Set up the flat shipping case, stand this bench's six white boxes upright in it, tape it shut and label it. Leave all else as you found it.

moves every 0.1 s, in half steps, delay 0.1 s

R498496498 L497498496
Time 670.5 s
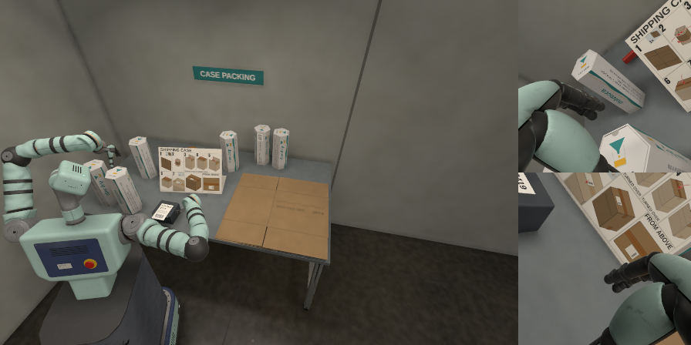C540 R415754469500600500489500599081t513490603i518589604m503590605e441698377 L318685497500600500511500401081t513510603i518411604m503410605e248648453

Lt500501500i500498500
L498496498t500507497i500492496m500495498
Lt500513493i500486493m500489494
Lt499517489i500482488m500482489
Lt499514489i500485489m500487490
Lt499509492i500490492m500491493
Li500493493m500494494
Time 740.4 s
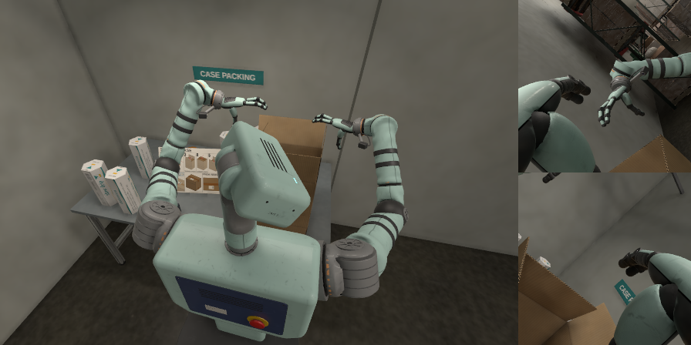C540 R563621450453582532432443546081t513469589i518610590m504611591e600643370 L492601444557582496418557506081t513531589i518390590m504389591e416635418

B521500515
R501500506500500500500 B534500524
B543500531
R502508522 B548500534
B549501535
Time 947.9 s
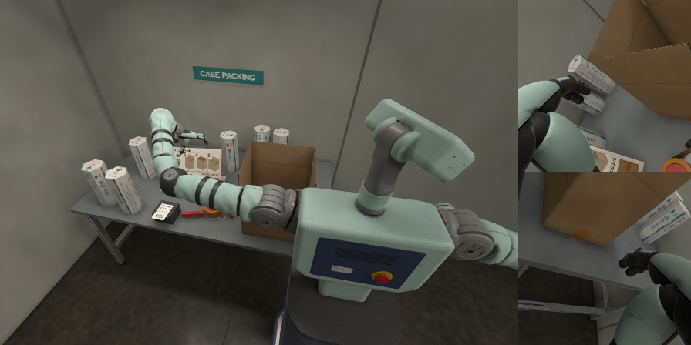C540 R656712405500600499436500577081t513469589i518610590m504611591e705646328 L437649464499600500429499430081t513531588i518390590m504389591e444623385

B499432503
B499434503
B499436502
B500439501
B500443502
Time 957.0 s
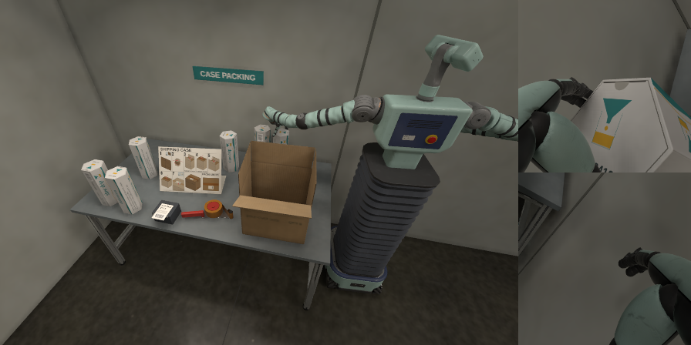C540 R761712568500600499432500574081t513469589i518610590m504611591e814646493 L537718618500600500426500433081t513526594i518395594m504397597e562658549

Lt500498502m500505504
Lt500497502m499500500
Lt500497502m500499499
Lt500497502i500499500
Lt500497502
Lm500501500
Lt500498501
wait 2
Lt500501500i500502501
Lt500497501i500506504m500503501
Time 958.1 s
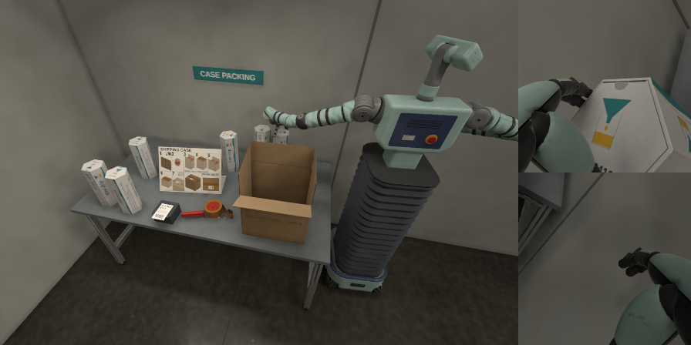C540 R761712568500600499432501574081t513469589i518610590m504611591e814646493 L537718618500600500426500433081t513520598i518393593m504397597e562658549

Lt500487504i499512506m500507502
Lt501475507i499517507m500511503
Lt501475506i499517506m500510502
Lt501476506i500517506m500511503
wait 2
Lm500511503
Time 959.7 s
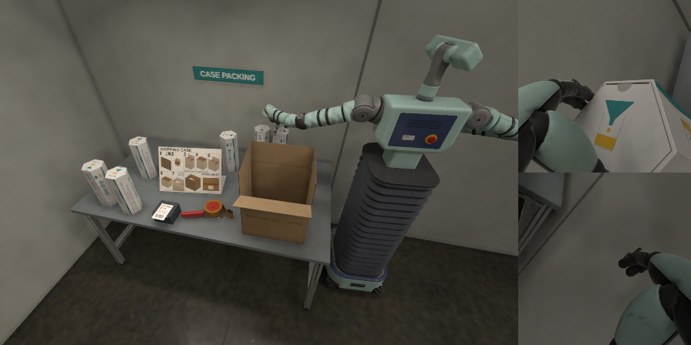C540 R761712569500600499432501574081t513469589i518610590m504611591e814646493 L537711618499600500426500433081t514513601i518400597m504402599e558655544

L510390490
L510388490t499478504
L509390492
L509392492
L509392492e483438487
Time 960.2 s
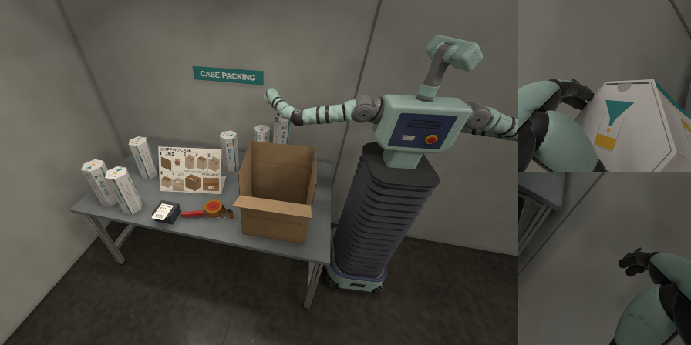C540 R761712568500600499432501574081t513469589i518610590m504611591e814646493 L539683616499600500426500433081t513513601i518401597m504402599e552642538

L510390490500498498500
L510390488
L510392488500498500500
L512392490500496500500
L512392488t502478505
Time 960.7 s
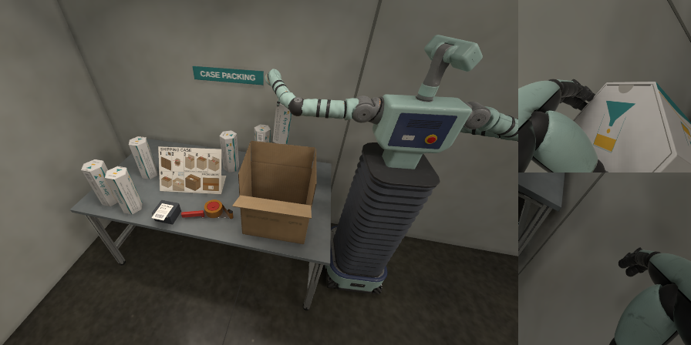C540 R761712568500600499432501574081t513469589i518610590m504611591e814646493 L541655614499600500427499431081t512513601i518401597m504402599e549625535

L512392488500496500500
L512392488500496500500
L512394488500496498500e510454508
L512394488500494498500e511462516
L512394488e514458520
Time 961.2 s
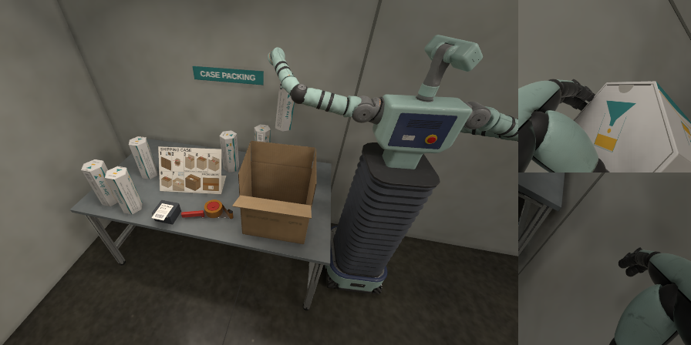C540 R761712568500600499432501574081t513469589i518610590m504611591e814646493 L543627611500600500430500428081t513514601i518401597m504402599e551611536

L512394488500496500500e517458523
L510398488500496500500e518464533
L510406488500496500500e521478547
L507434493500496502500e516494544
L506470497e508502523
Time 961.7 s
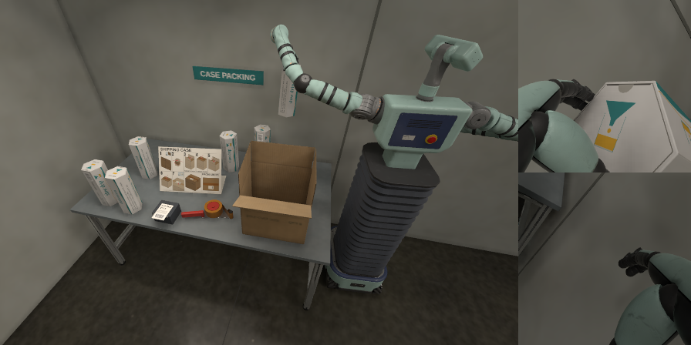C540 R761712568500600499432501574081t513469589i518610590m504611591e814646493 L545601608500600500433500426081t513514601i518401597m504402599e555603546

Le503502506
hold
hold
Lt499477504 B497500500
B491501500
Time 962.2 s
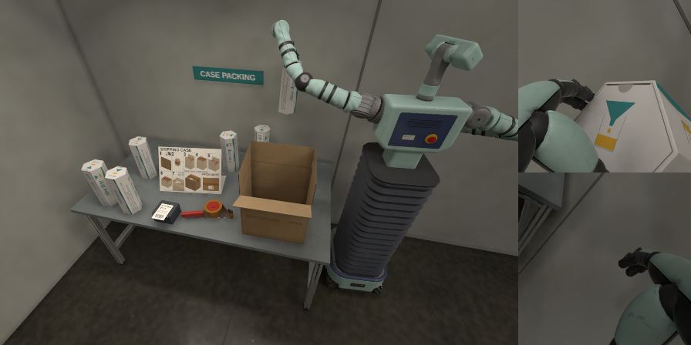C540 R761712568500600499432501574081t513469589i518610590m504611591e814646493 L545600608499600500434499425081t513514601i518401597m504402599e556604547

B483501501
B475501501
L501492482 B467502501
L501494484 B460503502
B453503502
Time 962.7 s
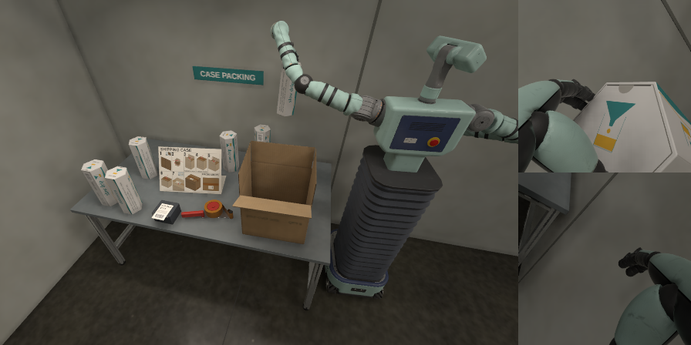C540 R758712556500600499432501573081t513469589i518610590m504611591e811646478 L542600596499600500434499425081t512513601i518401597m504402599e552603530

B447504502
Lt501478505 B442504502
B439504503
B435504503
B433504503
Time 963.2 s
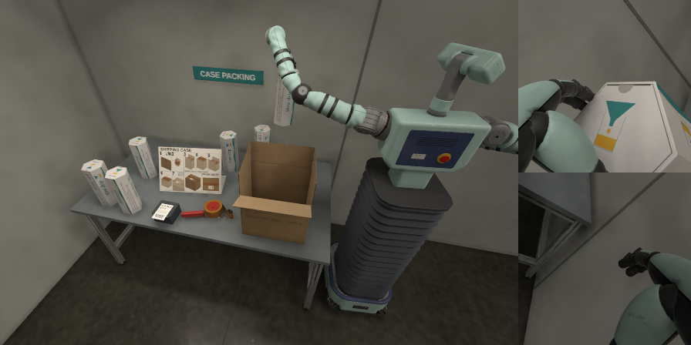C540 R751712526500600499431501573081t513469589i518610590m504611591e805646448 L535600563499600500435499424081t513513601i518401597m504402599e546604498

B431504503
B430505503
B431505503
B434504503
B436504502
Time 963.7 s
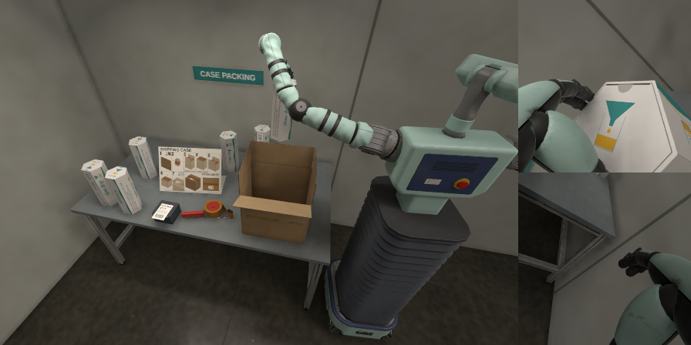C540 R743712489500600500431500572081t513469589i518610590m504611591e798646412 L527600523499600500435500424081t513514601i518401597m504402599e538604459

B439504502
B444504502
B449503502
B455503502
B462503502
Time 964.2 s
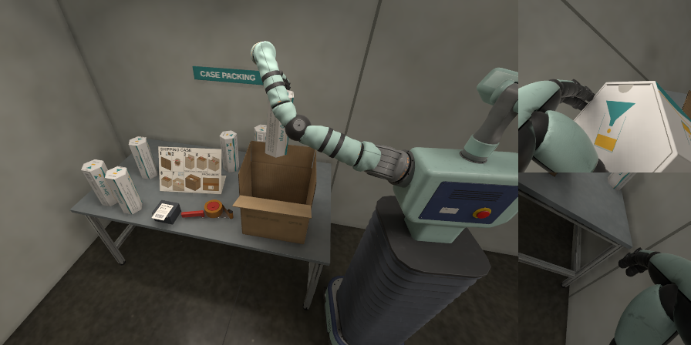C540 R737712458500600500430500571081t513469589i518610590m504611591e793646383 L520600491499600500436500423081t513514601i518401597m504402599e533604429

L505496507500500500500 B470502501
B478501501
B485501501
hold
hold
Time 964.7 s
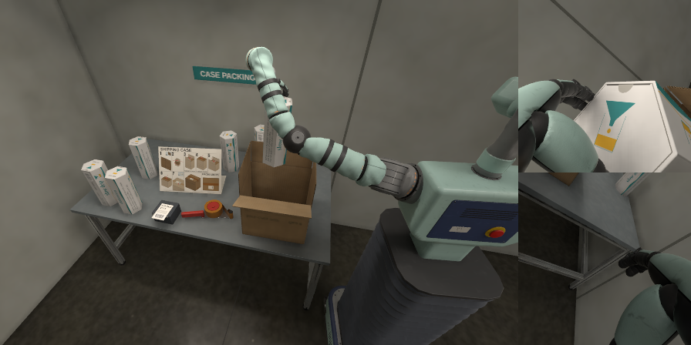C540 R735712445500600500430500571081t513469589i518610590m504611591e791646373 L518600477500600500436500423081t513514601i518401597m504402599e531604417

hold
hold
Lt502477504i499513505
hold
hold
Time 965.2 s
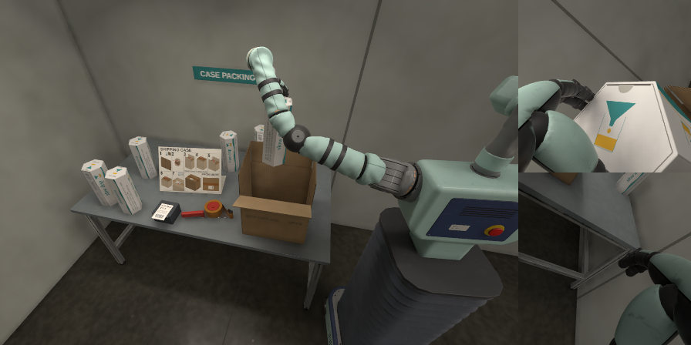C540 R735712447500600499430501571081t513469589i518610590m504611591e791646373 L518600479499600500436500423081t513513601i518401597m504402599e531604417

hold
hold
Lt499478504i500514505
L506494501
L528494509
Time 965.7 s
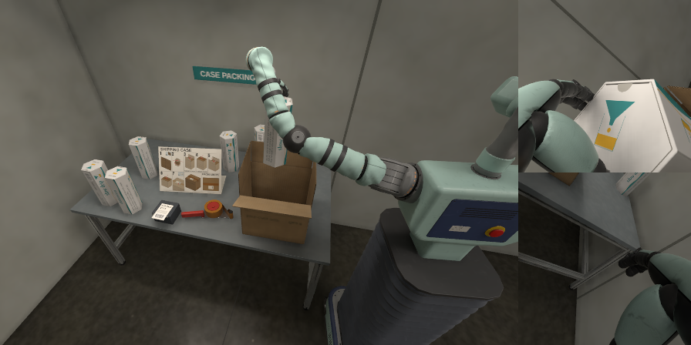C540 R735712446500600499430501571081t513469589i518610590m504611591e791646373 L518600478499600500436500423081t514513601i518400597m503402599e531604417

L559492522500502500500e500504500
L577492528
L581494530500502500500
L579494530
L579494532502502498500
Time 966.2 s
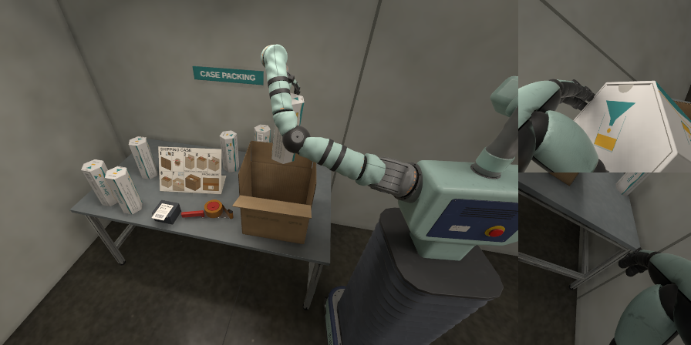C540 R735712446500600499430501571081t513469589i518610590m504611591e791646373 L534600486499600499435499424081t513513601i518400597m504402599e531606421

L577494532502504498500
L575494531
L550494519
L521492504
hold
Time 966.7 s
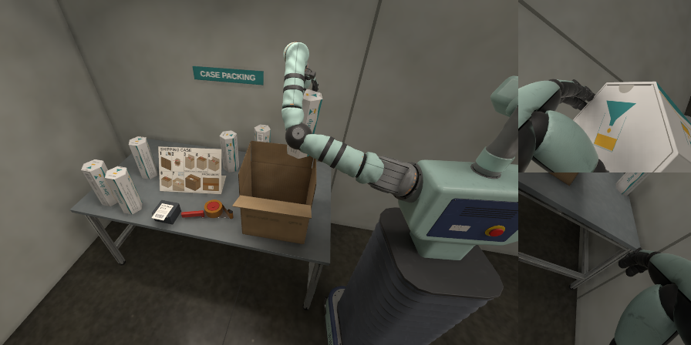C540 R735712446500600499430501571081t513469589i518610590m504611591e791646373 L551600494499600500434499425081t513513601i518400597m504402599e534607427

Lt499478504m500510502
hold
hold
L504496497
L503496495
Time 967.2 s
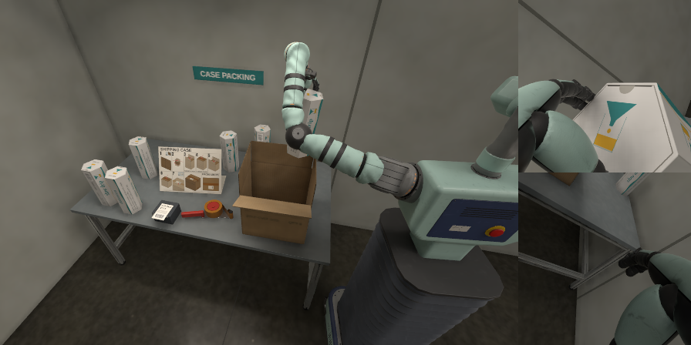C540 R735712446500600499430501571081t513469589i518610590m504611591e791646373 L551600493500600500434500425081t512513601i518401597m504402599e534608427

hold
hold
L496538489502508500500e487532484
L493584485502514498500e476562470
L494600487500510498500e478572469
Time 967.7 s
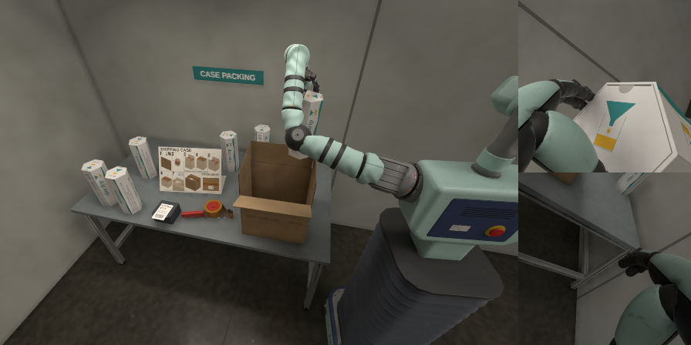C540 R735712446500600499430500571081t513469589i518610590m504611591e791646373 L551607492500600501431500427081t512513601i518401597m504402599e531615424

Re500500500 L495600493e485578476
L499602496
L504602497
L504596497
L504596497e512584488
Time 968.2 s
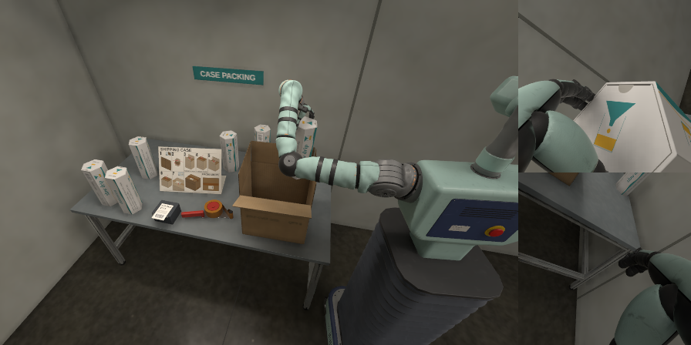C540 R735712446500600499430501571081t513469589i518610590m504611591e791646373 L550637492501600501429501429081t512513601i518401597m504402599e529637418

L506598499
L511598502
L513596506e529576495
L514598508
L516598509t501478504i499513504
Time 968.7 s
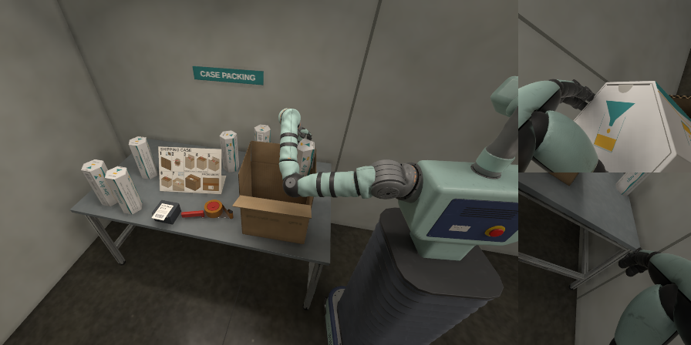C540 R735712446500600499430501571081t513469589i518610590m504611591e791646373 L552666493501600500429501429081t512513601i518401597m504402599e537660415

L518596509
L516596507e546566496
L513594506e550562497
L509588502
L504584499
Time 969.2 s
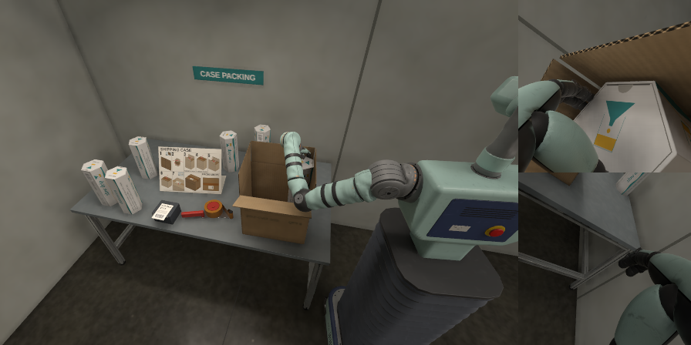C540 R735712446500600499430501571081t513469589i518610590m504611591e791646373 L555695496501600500429501429081t513513601i517401597m504402599e549677414

L502580498
L501572496
L502552498e526524497
L500530498
L502510498
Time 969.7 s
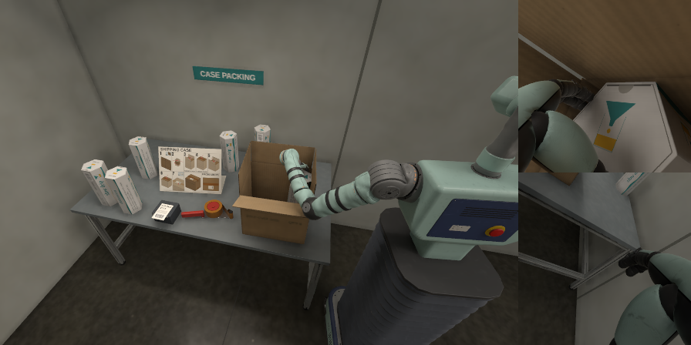C540 R735712446500600499430501571081t513469589i518610590m504611591e791646373 L555715496501600500429501430081t513513601i517401597m503402599e556684413

hold
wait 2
L500500498t501489504i500506503m500505502
Lt501500500i500500501m500500501
Lt500501499i500499499m500499499
Lt498501499i500499498m500499498
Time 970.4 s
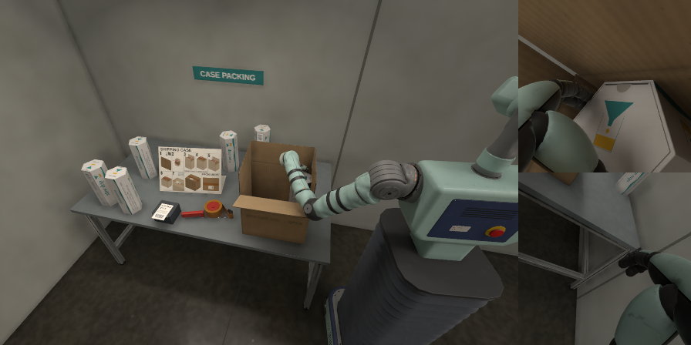C540 R735712446500600499430500571081t513469589i518610590m504611591e791646373 L556716496501600500429501429081t513515600i517398596m503401599e556684412

Lt500501499i500499498m500498498
Lt501502499i500497498m500497498
Lt499510494i500494496m500491493
Lt500514488i501494496m500491493
Lt500511491i501495497
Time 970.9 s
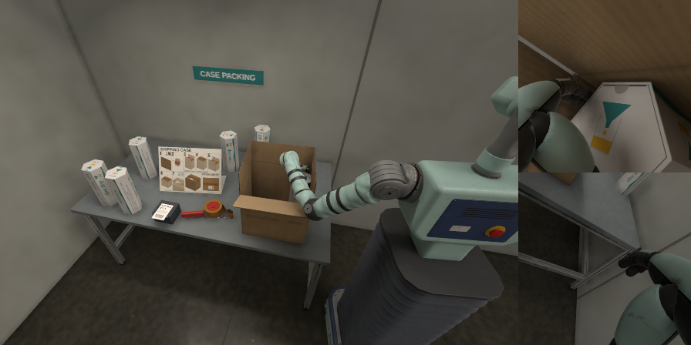C540 R735712446500600499430500571081t513469589i518610590m504611591e791646373 L556716495501600500429501429081t511525594i517393591m503393593e556684412

hold
Lt501502498m500496498
Lm500496498
Lt501501500m500496498
Lm500496498
Lm499496498
Li500499500
L500472500m499496498
L500430498
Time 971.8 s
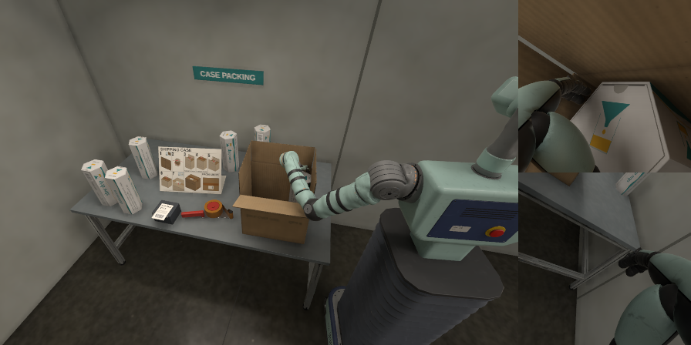C540 R735712446500600499430500571081t513469589i518610590m504611591e791646373 L555716495501600500429501430081t513531589i518390590m504390591e555683412

L497402496m499497498
L493396493e459460508
L490396492e459456508
L490394492m500501501e457448508
L490394490m500502501e455440508
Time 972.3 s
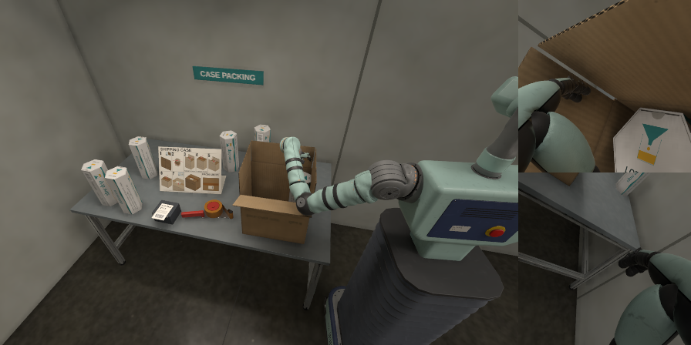C540 R735712446500600499430500571081t513469589i518610590m504611591e791646373 L554690494500600501429500429081t513531589i518389590m503387589e544672414

L490396490m500503501e457436508
L490402490e463438507
L486410492500496498500e469442506
L479426494500490500500
L473446497500484500500
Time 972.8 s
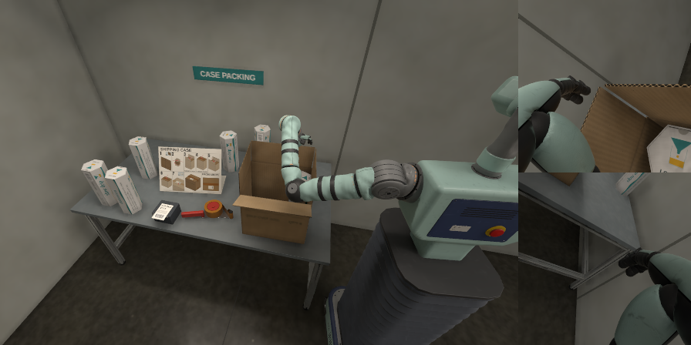C540 R735712446500600499430500571081t513469589i518610590m504611591e791646373 L550664492500600500431501428081t513531589i518389590m503390591e534656415

L467466498500478498500
L459484499500472500500
L451498501500468500500
L451504501500464500500e500510488
L451504501500464502500
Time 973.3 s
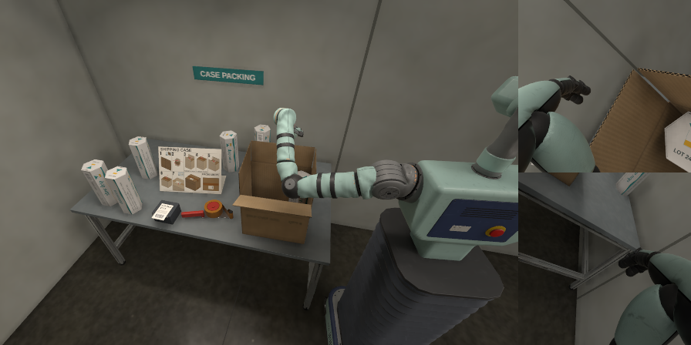C540 R735712446500600499430500571081t513469589i518610590m504611591e791646373 L539658492501600500451501413081t513531589i518389590m503390591e532653412

L452504503500464502500
L452504503500464502500
L452504503500466502500
L451506501500466502500
L451506501500464502500e504508497
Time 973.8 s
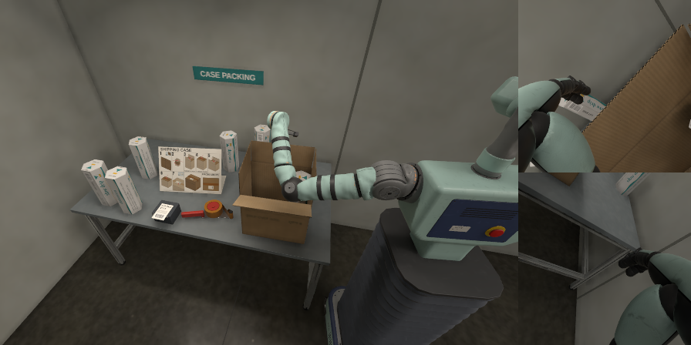C540 R735712446500600499430500571081t513469589i518610590m504611591e791646373 L525660493501600500483500401081t513531589i518389590m503390591e531653409

L452504503500464502500
L452504505500464502500
L452504503500466502500
L452504503500466502500
L452504503500464502500
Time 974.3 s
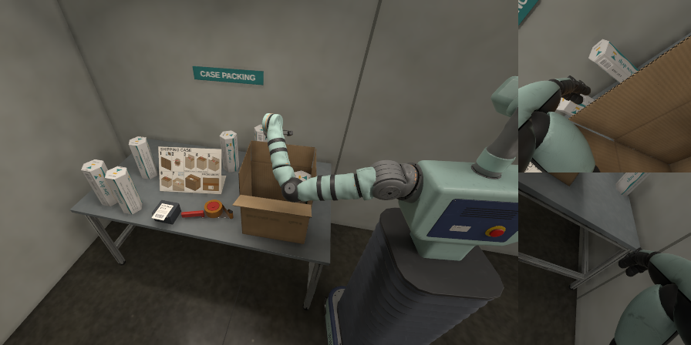C540 R735712446500600499430500571081t513469589i518610590m504611591e791646373 L511663494500600500517500401081t513531589i518389590m503390591e531653410

L452504503500464502500
L454504503500464502500
L454504503500464502500
L452504503500466502500
L452504503500466502500
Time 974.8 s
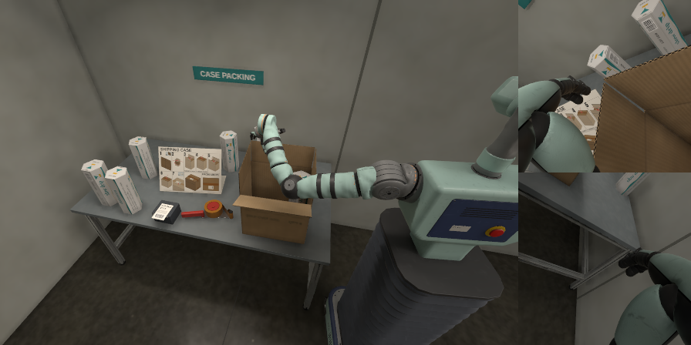C540 R735712446500600499430500571081t513469589i518610590m504611591e791646373 L498665495500600500549500413081t513531589i518389590m503390591e531651413

L452504503500464502500
L452506503500464502500
L454504503500464502500
L454504503500464502500
L464502503500474502500
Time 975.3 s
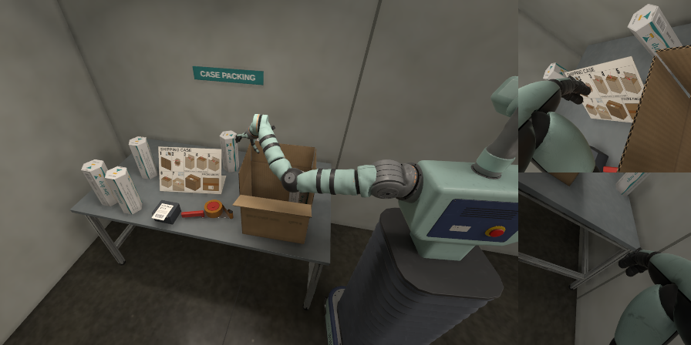C540 R735712446500600499430500571081t513469589i518610590m504611591e791646373 L484667496500600500576500435081t513531589i518389590m503390591e532647419

L484498501500488502500
hold
hold
hold
hold
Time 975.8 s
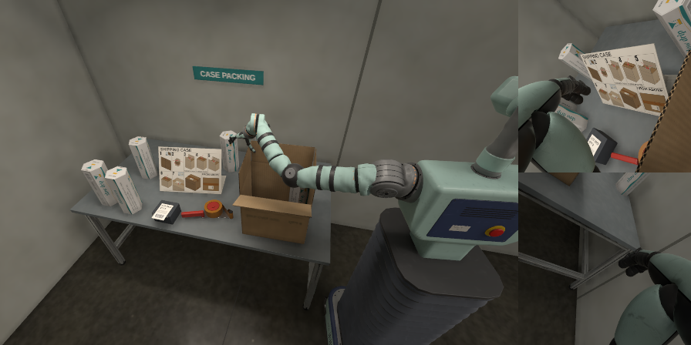C540 R735712446500600499430501571081t513469589i518610590m504611591e791646373 L480667497499600500581501442081t513531589i518389590m503390591e532646421

hold
hold
L502494498
L502494498
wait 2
B503499499
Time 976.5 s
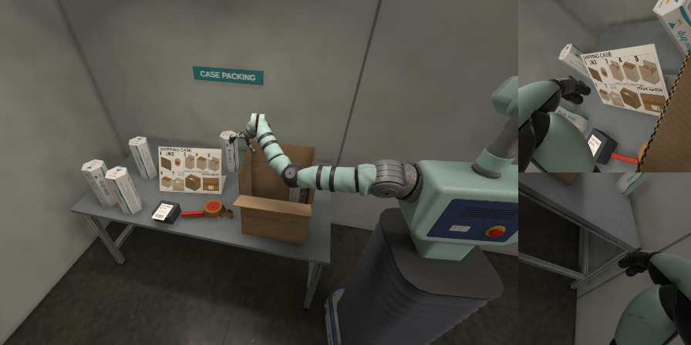C540 R735712446500600499430501571081t513469589i518610590m504611591e791646373 L480667497499600500581501442081t513531589i518389590m503390591e532646421

B512495498
B525491495
B536486493
B546482491
B553480489
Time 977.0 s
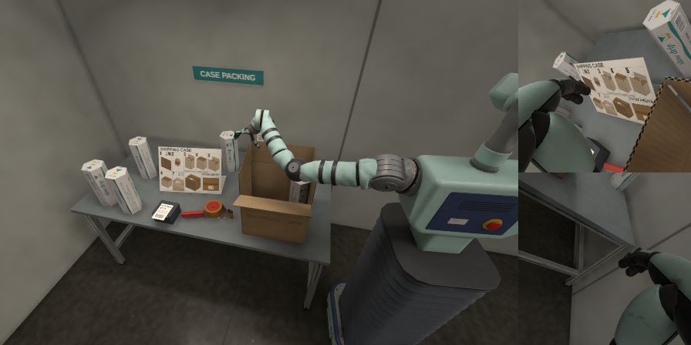C540 R743711458500600500431500573081t513469589i518610590m504611591e798647386 L490667514499600500580501440081t513531589i518389590m503390591e541646439

B556479489
B555478489
B551480489
B545483491
B536486493
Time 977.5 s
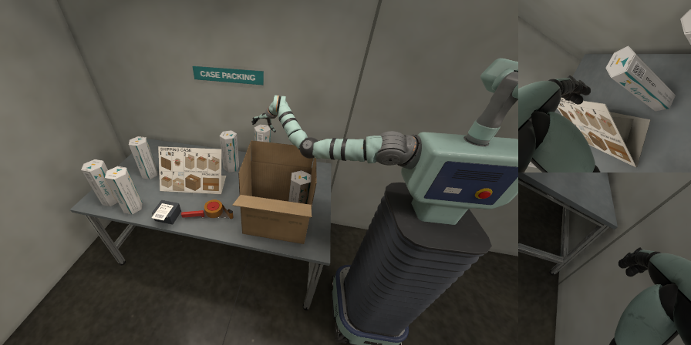C540 R761712484500600499434501575081t513469589i518610590m504611591e812646406 L511667550499600500577501437081t513531589i518389590m503390591e557646470

B524491495
B512496498
B507501499
B513507497
B524513495
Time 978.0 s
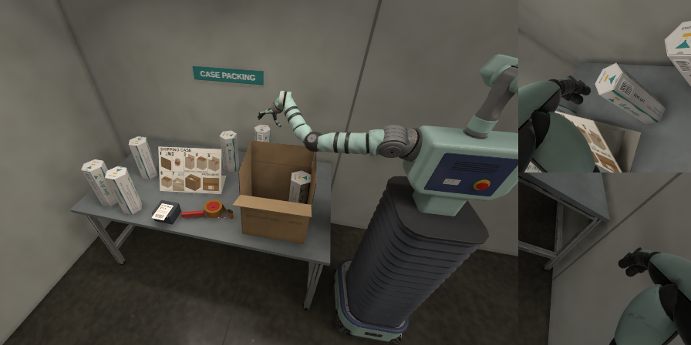C540 R765712489500600500435500576081t513469589i518610590m504611591e815646413 L515666558499600501577501436081t513531589i518389590m503390591e560646480

B535519494
B544523493
B551526492
B554527491
B555528490
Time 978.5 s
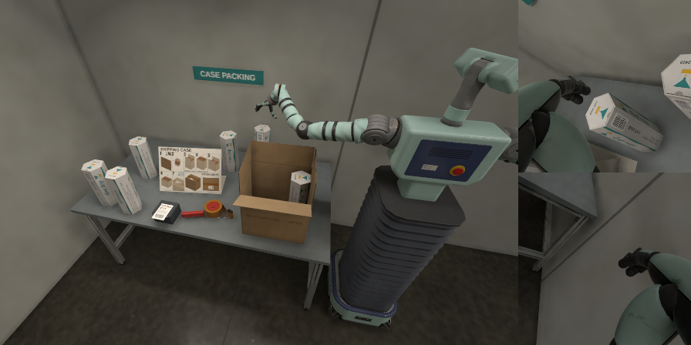C540 R758712516500600499437501578081t513469589i518610590m504611591e806647437 L510668593499600500575500433081t513531589i518389590m503390591e554646511

B554528490
B549525491
B543522493
B535518494
B525513496
